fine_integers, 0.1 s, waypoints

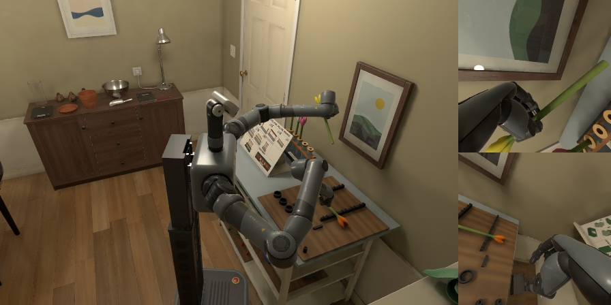R 492 -86 294, -1 1 -100, 100 1 -1, 15, tips 17 25 123, 25 68 125, 6 44 75, -13 40 67. L 628 560 381, -30 58 -76, -93 -36 10, 8, tips 17 -34 123, 25 -58 124, 6 -58 124, -14 -42 57. Base. Camera 162 -1036 1186, -4 83 -56, 100 6 0
49158,-8561,29365,-22046,-22232,51,1456,1653,2483,12335,2543,6805,12465,560,4374,7461,-1309,4013,6685,62845,55967,38145,-21797,15616,8927,773,1657,-3396,12280,2452,-5818,12396,560,-5820,12420,-1350,-4230,5679,0,0,0

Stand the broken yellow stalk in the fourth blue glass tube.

49137,-8606,29415,-22049,-22234,49,1427,1659,2474,12337,2580,6742,12471,560,4380,7378,-1328,3983,6607,58738,59398,37974,-18557,12734,12661,0,1866,-4711,11844,2359,-5106,12137,560,-5182,12087,-1327,-4155,5720,0,-1,1
